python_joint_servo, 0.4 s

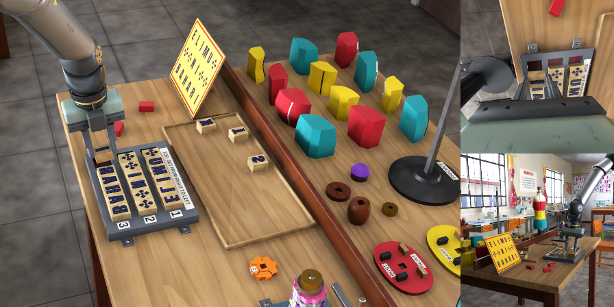R joints -3 27 36 121 -33 37 -28, 416 235 846, 10 0 -99, 99 1 10, 35. Torso joints 447. Base. Camera 277 -789 1643, 30 73 -62, 94 -34 5
arm.servo_j([-0.050, 0.465, 0.636, 2.113, -0.575, 0.638, -0.490])
arm.gripper.move(0.035)
torso.move(0.447)
base.move(0.000, 0.000, 0.000)

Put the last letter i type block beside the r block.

arm.servo_j([-0.054, 0.524, 0.628, 2.121, -0.634, 0.612, -0.435])
arm.gripper.move(0.026)
